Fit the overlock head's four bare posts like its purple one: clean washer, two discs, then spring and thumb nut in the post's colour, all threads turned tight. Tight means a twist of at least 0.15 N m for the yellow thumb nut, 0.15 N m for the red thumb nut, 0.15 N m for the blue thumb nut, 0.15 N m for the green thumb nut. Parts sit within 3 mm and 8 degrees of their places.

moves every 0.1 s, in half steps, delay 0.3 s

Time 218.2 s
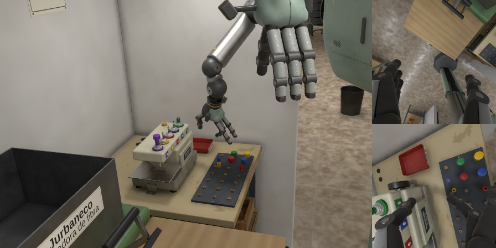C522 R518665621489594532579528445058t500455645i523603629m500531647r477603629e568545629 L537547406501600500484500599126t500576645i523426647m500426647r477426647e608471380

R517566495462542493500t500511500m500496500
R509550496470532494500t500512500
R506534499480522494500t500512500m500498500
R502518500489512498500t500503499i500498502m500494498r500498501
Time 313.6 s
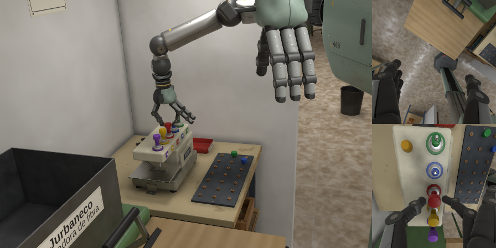C522 R474643609502600500600498497032t500474645i523601630m500524647r477603629e540540607 L537547406501600500484500599126t500576645i523426647m500426647r477426647e609472380

R501498496500394500500t500501500m500498500
R501498496500394500500t500505500m500495500e497502496
R502496498500398500500
R504498499500416500500t500505500m500495500
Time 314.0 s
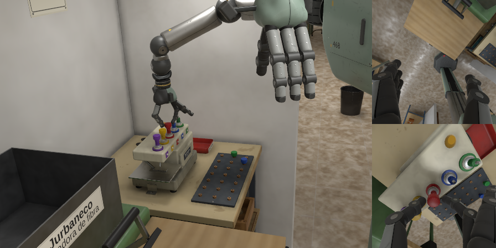C522 R474643609501600502571498570032t500474645i523601630m500524647r477603629e540537606 L537547406501600500484500599126t500576645i523426647m500426647r477426647e609472380

R504496497500438500500t500500501m500495500
R506498499500468500500t500499500m500495500
Rt500504499i500501499m500495498
Rt500511496i500498501m500486494r500497502
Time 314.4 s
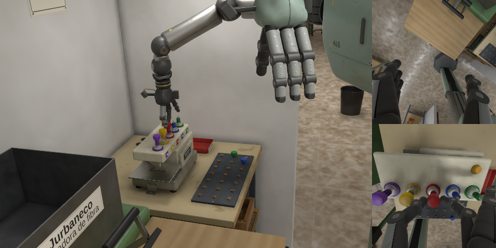C522 R473643608500600502510498599023t500478645i523601630m500519647r477603629e540536607 L537547406501600500484500599126t500576645i523426647m500426647r477426647e609471380

Rt500517494i500495504m500479490r500494505
R502498498500504500500t500517493i500493506m500478490r500494505
R502496500500528500500t500517494i500494504m500478490r500494505
R502496500500556500500i500496503r500494505
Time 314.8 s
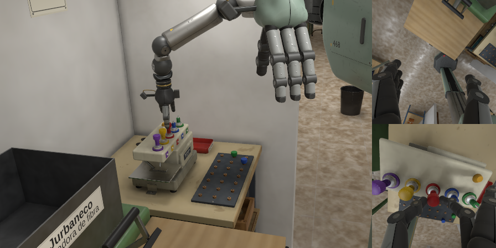C522 R474643608499600502501498600021t500478645i523599632m500517646r477601631e540536607 L537547406501600500484500599126t500576645i523426647m500426647r477426647e609471380

R502498500500580500500i500497502r500493505
R504498499500594500500i500495503m500477490r500493505
R504496499500600502500i500497502
R504498501500602502500i500497502r500495503
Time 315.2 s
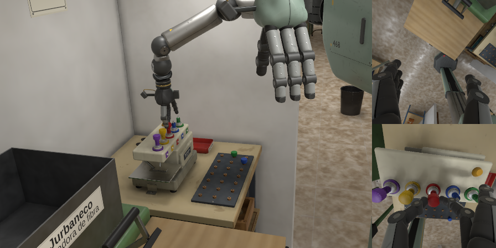C522 R473643608500600502529498596019t500480645i523592638m500517646r477594636e540538607 L537547406501600500484500599126t500576645i523426647m500426647r477426647e609471380

R504498501500602500500i500496502
R504498499500602500500i500497501
R504498499500602500500i500498501r500497502
R504498499500602500500i500497502r500497502
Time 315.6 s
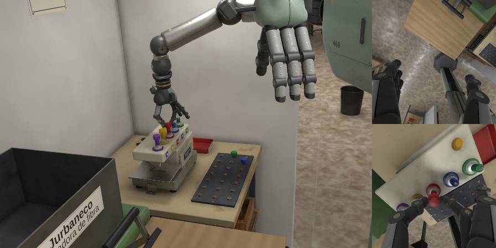C522 R474643609501600501587499549019t500480645i523588641m500517646r477587641e541542607 L537547406501600500484500599126t500576645i523426647m500426647r477426647e609471380

R504498499500602500500i500495502
R504498499500602502500i500497502r500499500
R504498499500602502500
R504498499500600500500i500498501
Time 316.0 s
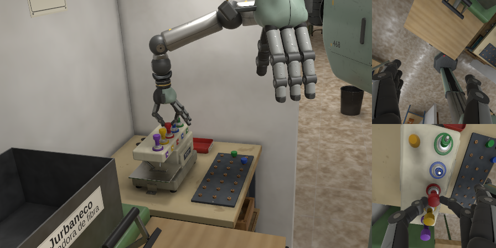C522 R474643609502600499597498475019t500480645i523584643m500517646r477584643e541545608 L537547406501600500484500599126t500576645i523426647m500426647r477426647e609471380

R504498499500602500500i500500499r500498501e502506500
R504498499500602500500
R504498499500602500500i500499500r500497501e498502500
R504498499500600500500i500497501
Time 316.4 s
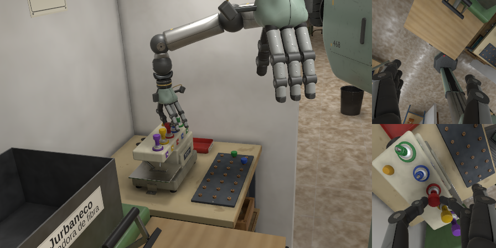C522 R474643609501600498552498415019t500480645i523581645m500517646r477583643e543547610 L537547406501600500484500599126t500576645i523426647m500426647r477426647e609471380

R504498499500604500500
R504500497500604500500t500515494r500498501
R504498497502602500500
R504498497502600500500
